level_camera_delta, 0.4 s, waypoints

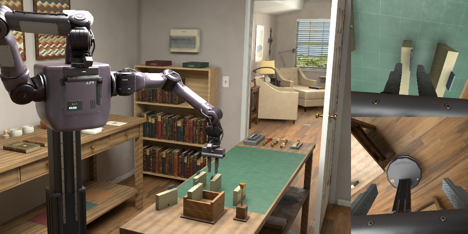R -314 235 1441, 0 100 0, -84 0 -55, 110. L 197 678 2088, 0 100 0, -92 0 40, 24. Base. Camera 1650, 0 19 98, 100 -1 0

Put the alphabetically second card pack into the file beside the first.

R500500500500500500500 L498532501501500500476 B500500500
